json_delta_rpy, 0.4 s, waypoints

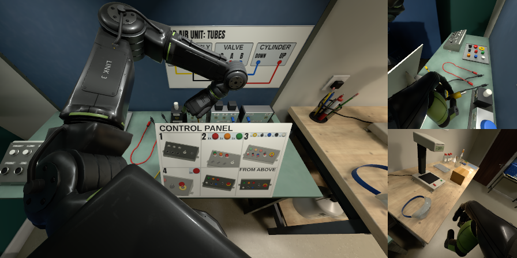R 357 -503 309, 20 21 -96, 71 -71 -1, 11, tips 17 28 106, 17 66 107, 6 44 74, -10 40 66, -21 39 60. L 415 288 196, 32 46 -83, 93 -32 18, 2, tips 17 -34 107, 18 -57 109, 7 -45 63, -10 -43 56, -22 -42 51. Base. Head 35 50. Camera 85 42 558, 52 37 -77, 57 -82 0

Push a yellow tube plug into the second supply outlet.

{"right": {"position": {"x": -0.3, "y": 0.7, "z": 0.3}, "thumb": {"thumb_x": -0.8, "thumb_y": -0.7, "thumb_z": 0.4}, "index": {"index_x": 0.0, "index_y": -0.2, "index_z": 0.0}, "middle": {"middle_x": 0.0, "middle_y": 0.2, "middle_z": -0.8}, "ring": {"ring_x": 0.0, "ring_y": -0.1, "ring_z": 0.0}, "little": {"little_x": 0.6, "little_y": 1.0, "little_z": -0.8}}, "left": {"position": {"x": -0.4, "y": 0.4, "z": 0.5}, "rotation": {"roll": -0.2, "pitch": 0.3, "yaw": 0.1}, "grip": 0.00, "thumb": {"thumb_x": 3.6, "thumb_y": -20.6, "thumb_z": -13.4}, "index": {"index_x": 5.1, "index_y": 20.1, "index_z": -15.2}, "middle": {"middle_x": 0.0, "middle_y": 0.0, "middle_z": -0.1}, "ring": {"ring_x": -0.8, "ring_y": -0.8, "ring_z": -0.8}, "little": {"little_x": 0.6, "little_y": 0.4, "little_z": 0.7}}, "head": {"pan": -0.1, "tilt": 0.0}}
